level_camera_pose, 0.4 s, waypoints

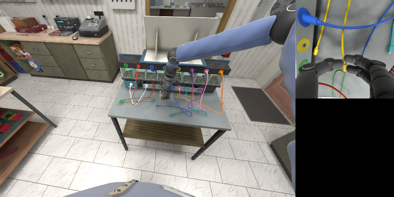R 125 655 633, -11 99 0, 10 1 -100, 3, tips 0 -15 159, 15 7 160, -15 15 160. Base. Camera 706, 0 73 68, 100 0 0
R531664408489599500510501400003t500500500i500500500m500500500 B500500500

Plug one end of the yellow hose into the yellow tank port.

R524645400490599500507501400000t500509495i500492495m500491496
